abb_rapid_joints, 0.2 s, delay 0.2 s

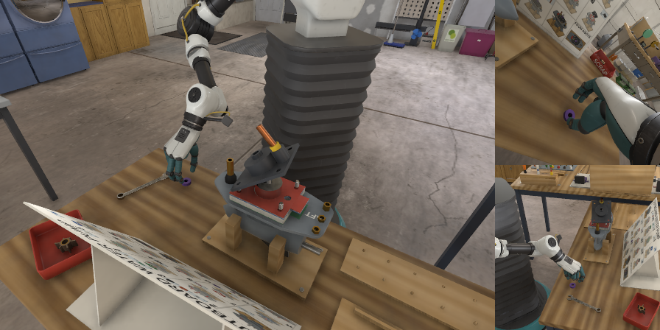R joints -39 43 102 -9 -47 82, 238 -496 47, -1 -5 -100, 71 -71 3, 42, tips 15 18 124, 24 75 126, 6 75 125, -10 40 66, -22 40 59. Torso joints 450. Base. Camera 891 -458 562, -77 18 -61, 21 98 1
MoveAbsJ [-39.5,42.5,102.3,-9.3,-47.2,82.4], vmax, fine, tool0;
g_MoveTo 41.9;
Set_thumb [14.7,18.2,124.4];
Set_index [23.9,75.0,125.5];
Set_middle [6.1,75.0,125.4];
Set_ring [-9.6,39.9,65.9];
Set_little [-21.6,39.6,59.4];
Set_torso [449.6];
Set_base [0.0,0.0,0.0];

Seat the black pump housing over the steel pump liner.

MoveAbsJ [-41.8,43.8,99.8,-8.5,-41.5,85.3], vmax, fine, tool0;
Set_thumb [14.6,18.0,124.4];
Set_index [23.9,75.2,125.5];
Set_middle [6.1,74.9,125.5];
Set_ring [-9.7,39.9,65.8];
Set_little [-21.3,39.6,58.7];
Set_base [0.1,0.0,0.0];
